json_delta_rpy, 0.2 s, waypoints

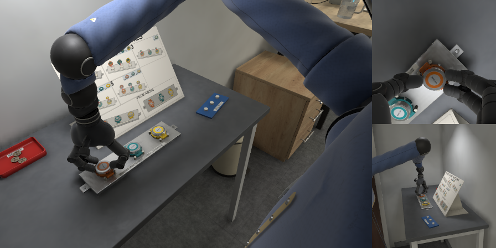R 628 77 916, 0 0 -100, 76 65 0, 37, tips 0 -31 159, 15 28 160, -15 28 160. Base. Camera 109 281 1511, 51 -56 -65, -74 -68 0

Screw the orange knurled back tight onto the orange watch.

{"arm": {"position": {"x": 1.1, "y": 0.5, "z": 0.0}, "rotation": {"roll": 0.2, "pitch": -0.2, "yaw": -7.9}, "grip": 0.15, "thumb": {"thumb_x": 0.0, "thumb_y": 9.5, "thumb_z": -4.0}, "index": {"index_x": 0.0, "index_y": -7.2, "index_z": -3.1}, "middle": {"middle_x": 0.0, "middle_y": -7.2, "middle_z": -3.2}}, "base": {"forward": 0.1, "left": 0.1, "turn_left": 0.0}}
